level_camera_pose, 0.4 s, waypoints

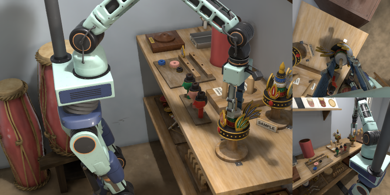R 272 846 1195, 1 100 0, -60 0 -80, 45. Base. Camera 1045, -2 55 83, 100 4 0
R568711549501600500440500420045 B500500500

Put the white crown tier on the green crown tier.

R568712549500600500440500420060
